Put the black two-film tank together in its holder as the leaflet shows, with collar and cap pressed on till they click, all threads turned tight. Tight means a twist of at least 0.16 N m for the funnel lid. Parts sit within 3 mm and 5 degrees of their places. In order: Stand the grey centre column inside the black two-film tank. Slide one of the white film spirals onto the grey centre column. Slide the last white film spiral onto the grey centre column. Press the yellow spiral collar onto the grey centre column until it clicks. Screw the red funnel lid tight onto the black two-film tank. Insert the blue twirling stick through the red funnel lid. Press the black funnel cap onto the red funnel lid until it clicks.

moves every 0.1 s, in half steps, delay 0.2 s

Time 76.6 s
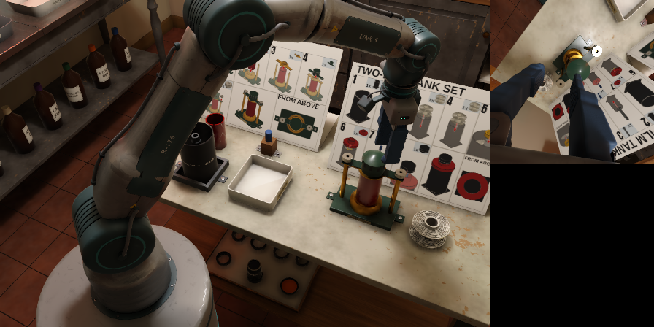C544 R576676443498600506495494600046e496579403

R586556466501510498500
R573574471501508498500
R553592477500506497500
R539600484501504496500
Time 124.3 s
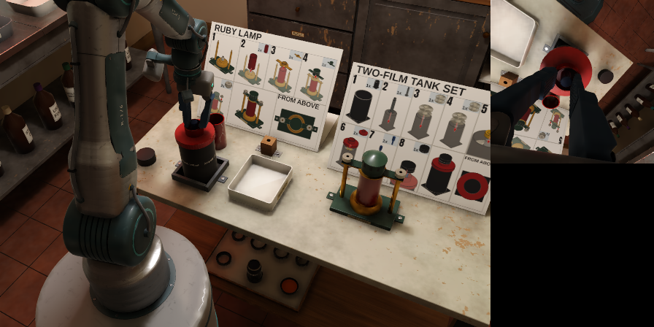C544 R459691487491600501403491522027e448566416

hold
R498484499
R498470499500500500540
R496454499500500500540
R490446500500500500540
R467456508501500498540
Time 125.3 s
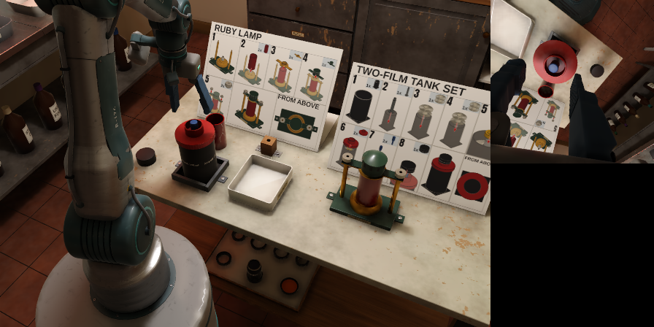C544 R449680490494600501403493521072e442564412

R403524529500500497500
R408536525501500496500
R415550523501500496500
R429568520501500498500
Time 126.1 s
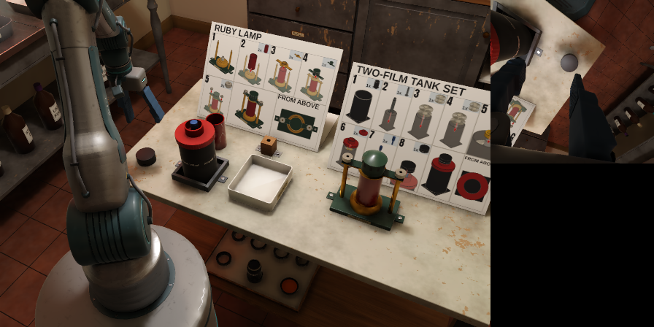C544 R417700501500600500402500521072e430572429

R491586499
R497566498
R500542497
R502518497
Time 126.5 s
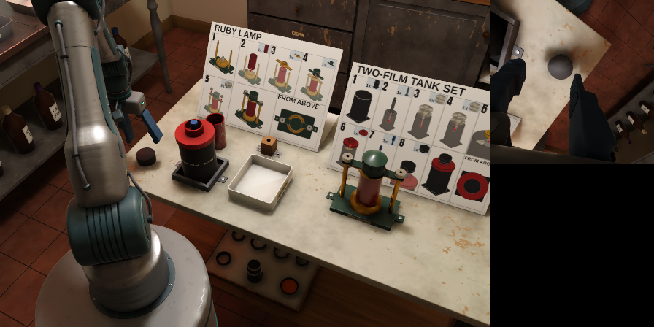C544 R413721503500600500402500521072e425583443

R502504497
hold
hold
hold
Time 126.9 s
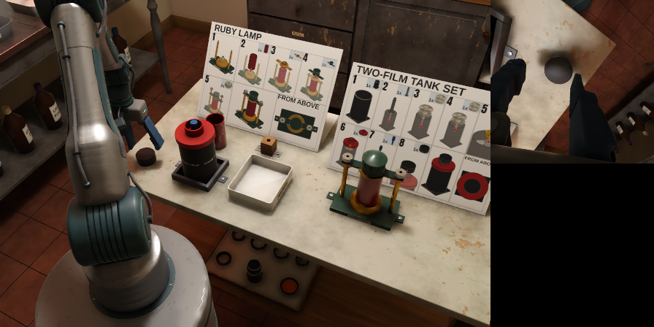C544 R413723503500600500402500521072e424584445

R498514499
R497532498500498497500
R498544499
R501542498
R503532495
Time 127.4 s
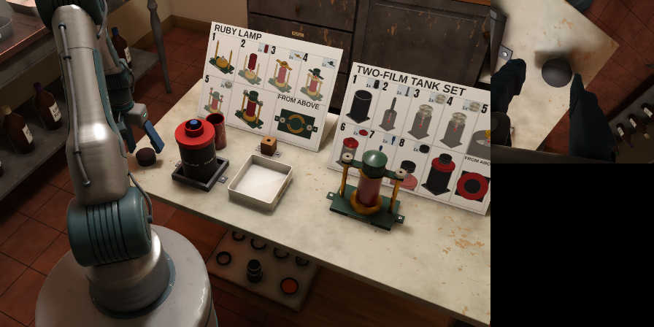C544 R412729503501600500402501520072e423588449

R503522495
R502510497502500501500
hold
hold
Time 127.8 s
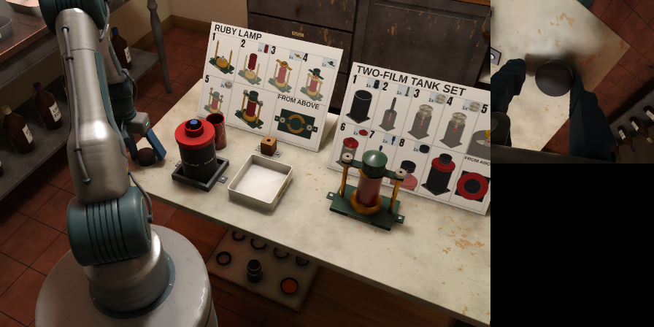C544 R413735503501600500402501520072e423591451

hold
R501496498500500500460
R501496498500500500460
R501498498500500500460
R500498497500500500460
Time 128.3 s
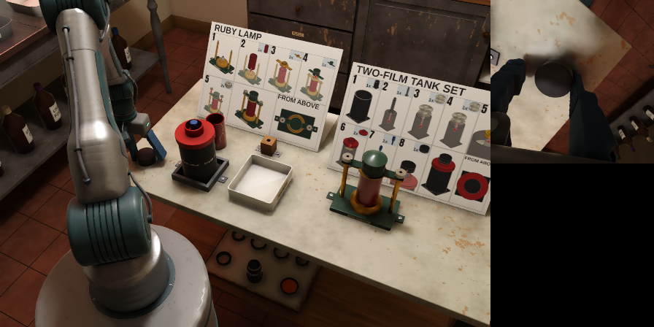C544 R413735503500600500402500520064e423591452

R500498497500500500490
R501498498500500500490
R502498497500500500490
hold
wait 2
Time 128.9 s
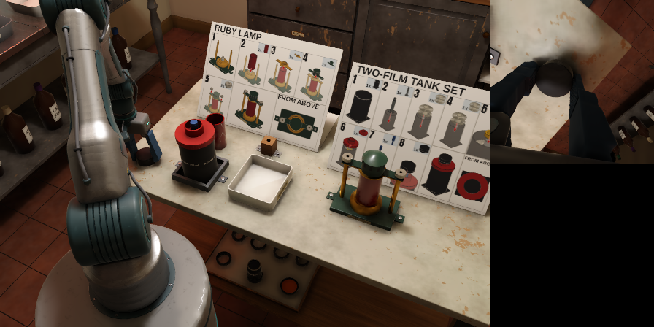C544 R413735503501600500402501520056e423591452

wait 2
R500480497
R501458498
R504428498
R511408495
R519396494
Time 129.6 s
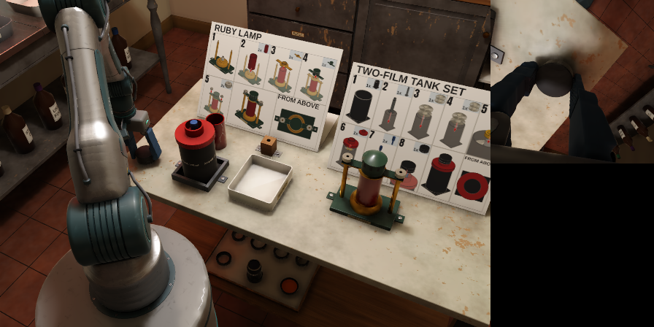C544 R413731503501600500402501520056e423589450

R529394491
R538396488
R549402486
R562408483500502500500
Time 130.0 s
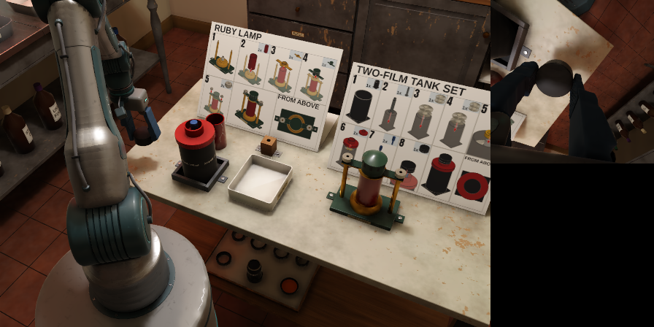C544 R417709501500600500402500520056e429575434

R570416481
R580424478
R586434476
R592444475
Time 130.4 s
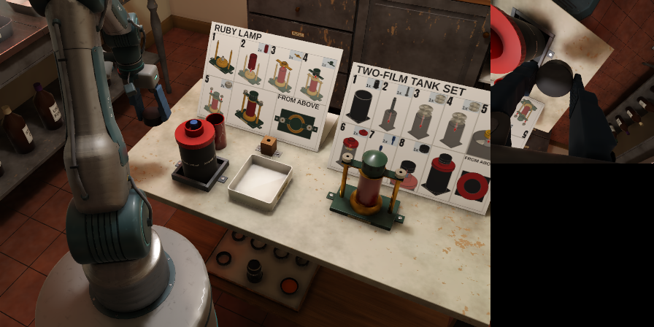C544 R429692498500600501402500521056e434569424

R592456475498502499500
R580482478
R564508482
R540526489
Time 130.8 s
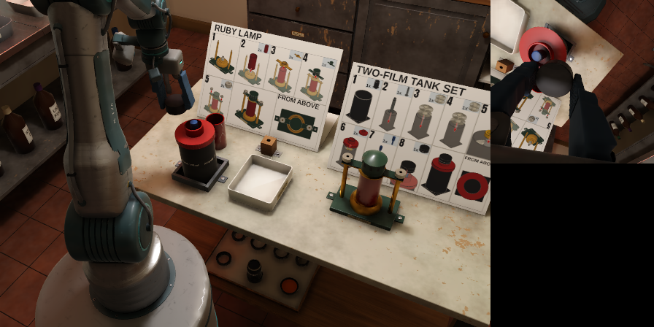C544 R449680493500600501402499522056e442564413

R517530493
R503520495
R500506497
hold
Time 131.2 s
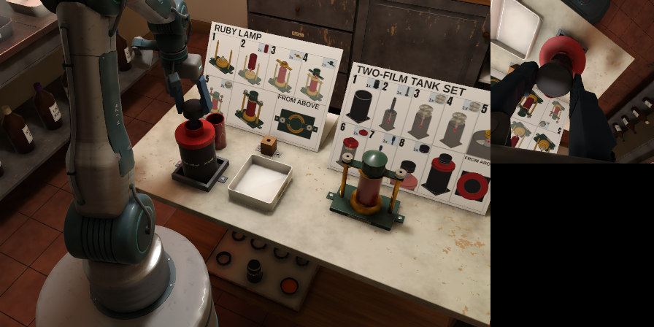C544 R456685491500600500402500522056e444565415

hold
R501498498
hold
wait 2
R498502486
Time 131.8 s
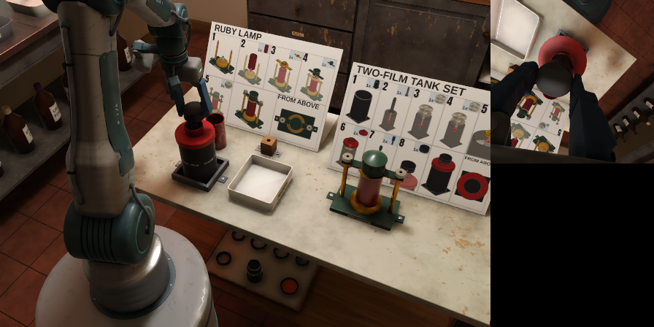C544 R456686491500600500402500522056e444565416

R495508479
R494514481
R497516488499500502500
R499518494
R501516498
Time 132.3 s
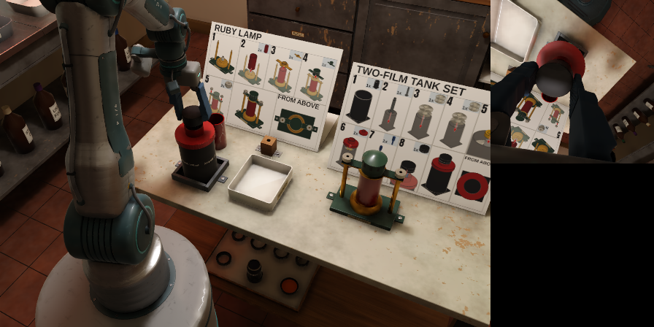C544 R455688488500600500402500522056e444565415

R500514497
R501514496
R501518496
R501518498
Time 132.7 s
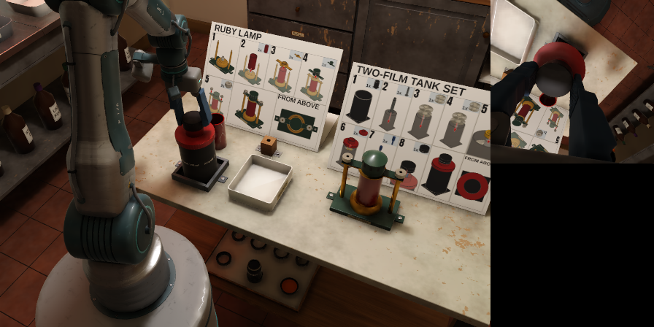C544 R455691488500600499402500522056e444566417

R500514497
hold
hold
R501510498
